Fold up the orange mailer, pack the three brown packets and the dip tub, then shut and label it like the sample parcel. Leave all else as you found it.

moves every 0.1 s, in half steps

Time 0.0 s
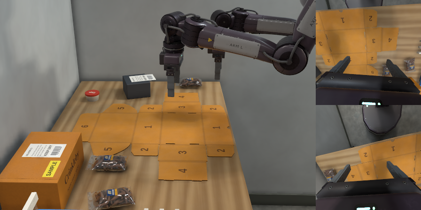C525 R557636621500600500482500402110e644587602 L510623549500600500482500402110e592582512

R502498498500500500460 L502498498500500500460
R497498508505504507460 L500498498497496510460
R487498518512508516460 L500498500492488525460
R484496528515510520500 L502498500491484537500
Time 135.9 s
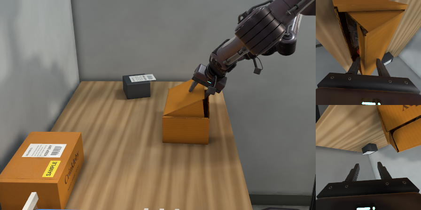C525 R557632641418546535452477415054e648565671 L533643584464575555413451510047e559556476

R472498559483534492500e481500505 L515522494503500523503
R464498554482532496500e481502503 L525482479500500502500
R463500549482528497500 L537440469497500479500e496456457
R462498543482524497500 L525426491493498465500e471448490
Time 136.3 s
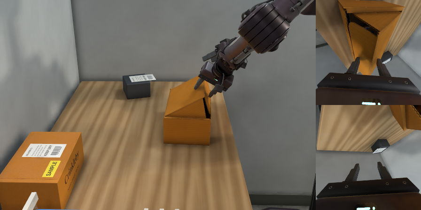C525 R549632653429554545433469433054e644565673 L538636580467577554411455510050e560553471

R460500539480520499500 L505436519486496458500e454464538
R454504540476516501500 L470464524482494457500e451476564
R450506539474512500500 L441492516482494459500
R449504535473508502500 L444522508480496467500
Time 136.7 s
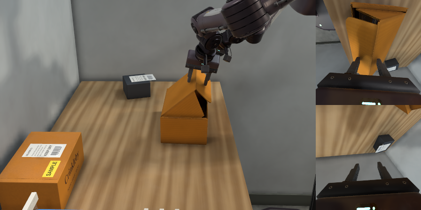C525 R538633662434562543426457448054e641561677 L531631584490590542402485510050e551547482

R447504529471506504500 L465546503481498477500
R448504523467502503500 L492560499487498490500
R449504521465498503500 L509564495
R449506521461494503500 L513562494500500500500
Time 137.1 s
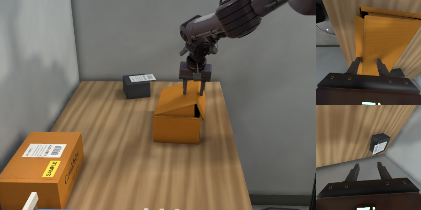C525 R525634669432568527427443461054e641558679 L530644584497594535401493511050e550550492

R447506521460492500500 L511558495
R447506521460488500500 L506548499
R447506519458486500500 L502536498
R449504519456484498500e442510498 L500522498
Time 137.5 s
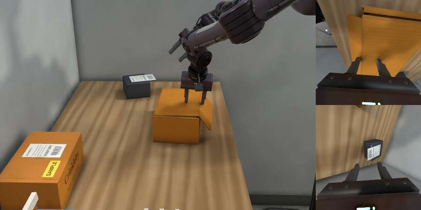C525 R513635674430572499431432475054e635561678 L531651584497593535401493511050e552554494

R451504519458484496500e430508498
R466502511474490498500 L500520498
R488500500490496499500
hold
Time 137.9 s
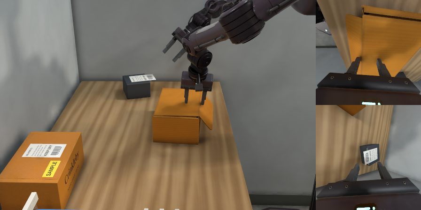C525 R508636676432571482431430482054e626562678 L531651584497594535401492511050e552555494

hold
R500500500 L500490498500500498510e494490501
L498460498500500498540
L494430501504500499540
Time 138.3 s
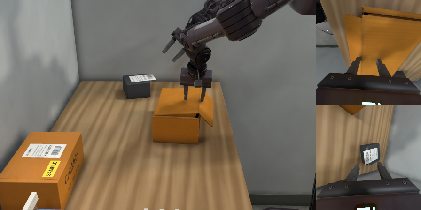C525 R507636677432571482431430482054e626562678 L530646584498594535401494511050e551552493

L494414499508500497540
L494408497513502494540
L492410499517504492539
L488416500518504490500e496470471
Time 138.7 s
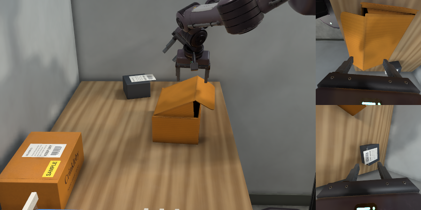C525 R508636676432571483431430482054e626562678 L528626584503589545401497512090e549546486

L488428498515502492500e495472477
L492456499511502495500
hold
L502498498
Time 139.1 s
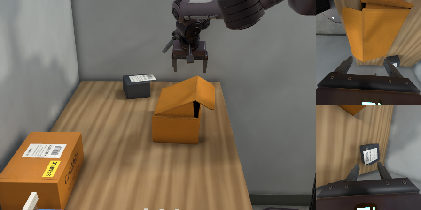C525 R508636676432571483431430482054e626562678 L526619584506586550401500513100e549542482

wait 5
L503498496
hold
hold
hold
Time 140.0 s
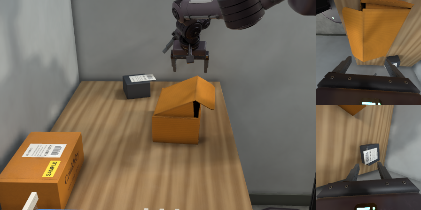C525 R508636676432571483431430482054e626562678 L526619584506586550401500513100e549542482

R501502464519522497500e509510491 L518512503490498513510
R504502430535544493500e514530474 L533526507482496526500
R511498409526550489500e500548456 L540530506479496531500
R514498401506544487500e481554447 L538528503477496531500
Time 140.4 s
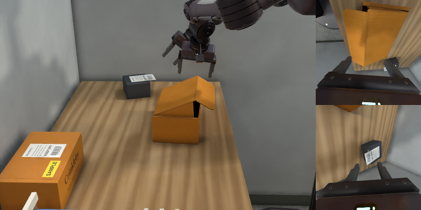C525 R508636664435576512424436490054e628567673 L531623586491591540402485511101e549544485

R511504394480532481500 L531528506477494533500
R509510392457520474500e468570409 L525532508477494533500
R506518400444504470500 L519534507480494525500
R507526406435492471500 L516534504485496520500
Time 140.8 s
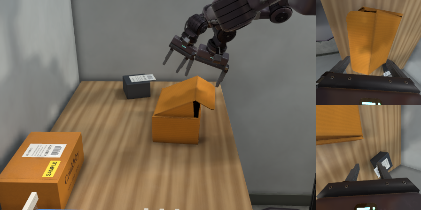C525 R509639642452588498414453518054e621581655 L537631587469592524407465511110e547547497

R508532412445490476500e435530418 L512538502490498515500
R506538426469492488500e464518442 L506542501495498507500
R503540448 L502542498498498502500
R501530476 L498532498
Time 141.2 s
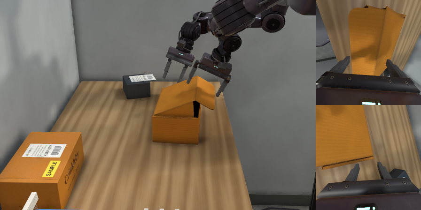C525 R510647626462588473408468523054e614586643 L538640588462591519409460512110e549552503

R503524492 L498522498
R502518500
R502510500 L500500500
R502510500 L492500501
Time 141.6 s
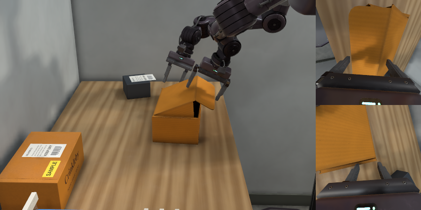C525 R510650625462588472408468523054e613586642 L538643588462591519409459512110e549552503

L486498502
L482496501
R502510500 L476494501
L469492502500500498500
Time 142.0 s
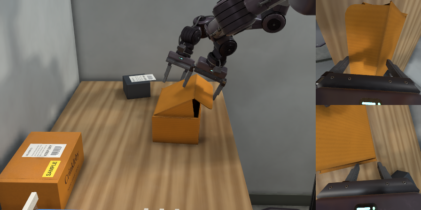C525 R510650625462588472408468523054e613586642 L534642588462591519409460512110e549551504

L463494503499500494500
L461500503499500490500e492488513
L463504503500500488495
L467506503498500488500
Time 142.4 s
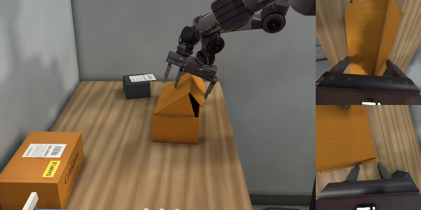C525 R510650625462588472408468523054e613586642 L526642589469593518407467512110e548549506

L471506502497500490490
L475508503499500490500
L484510500499500492500
hold
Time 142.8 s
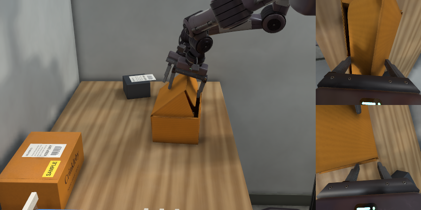C525 R510650625462588472408468524054e613586642 L520643590475595517405473512101e547549509

hold
hold
hold
L502504498
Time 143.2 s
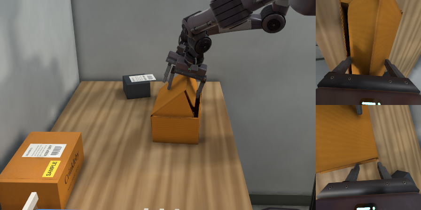C525 R510650625462588472408468524054e613586642 L520644590475595517405473512101e547549509

L504502501501500494490
L507500509499500490490
L508500513498500488490
L509502511499500490500
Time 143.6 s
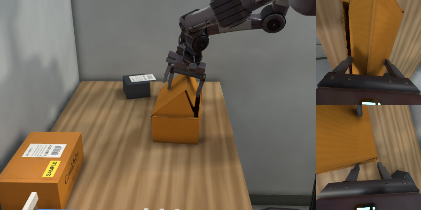C525 R510650625462588472408468523054e613586642 L520643591480597516403478512093e547549512

L509506507
L512512502502502500495
L512514500502502502500
L514516498
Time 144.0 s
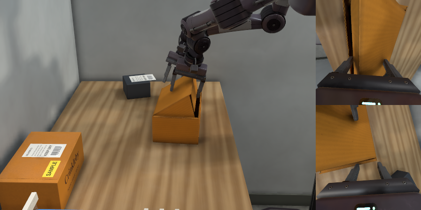C525 R510650625462588472408468523054e613586642 L522645592479596516403477512088e548550512

L514516498
L516516498499500494500
L514512498499500490500
hold
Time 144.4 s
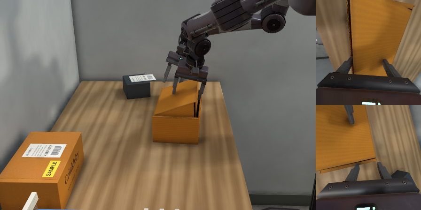C525 R510650625463588472408468523054e613586642 L524648592482597516403480512088e549551512

hold
R500498498500500500500 L500500498500500500500
hold
R500500498
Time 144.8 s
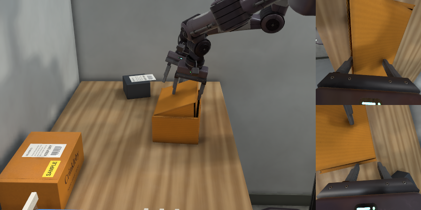C525 R509650625463588471408469523054e612586642 L523648592482597516403480512087e549551512

hold
hold
hold
R504506499502502502500 L506504499499500492500
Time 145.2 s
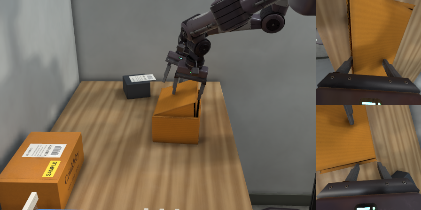C525 R509650625463588471408469524054e613586642 L523648592483597516403481512087e549551512

R506512499504502503500 L510508497498502484500
L510510497
hold
L506506499501500496500
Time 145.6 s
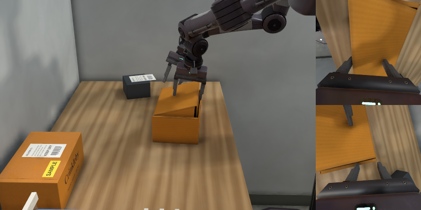C525 R509650625462588472408468524053e614586642 L524648592488598516402486513088e549551514

L504504499
hold
hold
L504502499499500496520
L504502501499500494500
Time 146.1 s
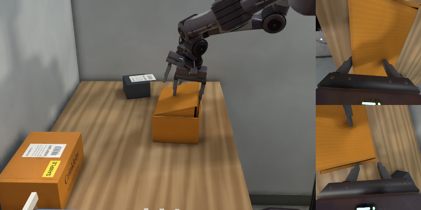C525 R509650625462588472408468524053e614586642 L524648592489598515402487513088e549552514

L506502499
L510504499501500492500
L514504498499500490500
L516504498499502490500
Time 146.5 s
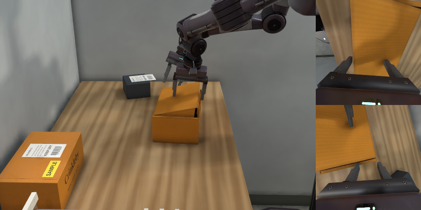C525 R509650625462588472408468524053e614586642 L526649592493599515401491512103e549552515

L508502497499500494500
R506508501 L508498497501500496462
R505494505 L503466490508502501500
R506478513506502501500 L496432485516502504460
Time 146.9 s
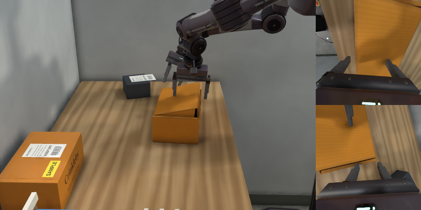C525 R510650626462588472408468524054e614586642 L527646591495598517401492513101e549551512

R505462533518508504500 L483420479520502503460
R505458551531514506500e527498512 L479432477522502499464
R505464561534516505500e527498510 L479458477520502499500
R505468567531514506500 L483488479514502498500
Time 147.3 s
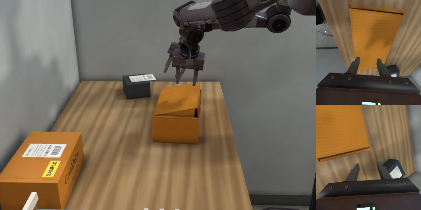C525 R511642636458590493412461525054e620586644 L522632587494595532401490513050e547547496

R500474573535504511500 L490518488
R496480572536492515500 L494540497503500496500
R496486570528484518500 L506552501501500496500
R496490568522480517500e519462563 L514558498499500496500
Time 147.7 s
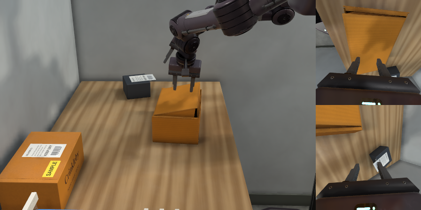C525 R510638652449585513416447511054e626580658 L520640585497594535401492513050e549550495

R497492564514478516500e515466553 L514556498
R495492562504474515500e511470540 L513550496
R496496558496470514500e505472533 L509542495
R494496558492468515500 L505534497
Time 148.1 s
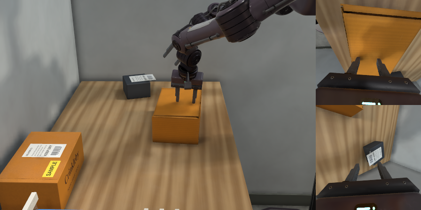C525 R509637666437578505422438492054e630572668 L523651585498594535401493513050e551555498

R496494556486466516500 L503520496
R497492550482468516500
R498494530489480509500
hold
